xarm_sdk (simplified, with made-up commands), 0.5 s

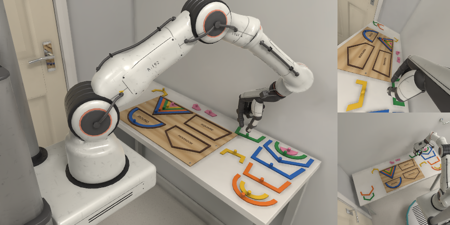R 664 -105 83, -8 3 -100, 29 96 1, 6, tips 21 47 177, 22 86 178, 9 62 105, -15 57 94, -30 55 84. Base. Camera -235 -553 690, 62 60 -51, 71 -70 3
arm.set_servo_cartesian([664.5, -105.3, 83.3, 179.7, -4.7, 163.1])
arm.set_gripper_position(38)
arm.move_thumb(21.4, 46.6, 176.9)
arm.move_index(22.2, 86.1, 178.3)
arm.move_middle(8.9, 61.9, 105.3)
arm.move_ring(-14.5, 57.4, 94.0)
arm.move_little(-30.2, 55.4, 84.3)
base.move(0.0, 0.0, 0.0)

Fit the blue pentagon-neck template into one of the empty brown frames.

arm.set_servo_cartesian([667.0, -224.9, 75.7, 180.2, -6.8, 162.2])
arm.set_gripper_position(40)
arm.move_thumb(21.2, 46.6, 176.9)
arm.move_index(22.1, 86.4, 178.4)
arm.move_middle(8.8, 61.9, 105.5)
arm.move_ring(-14.6, 57.4, 93.9)
arm.move_little(-29.8, 55.6, 84.4)
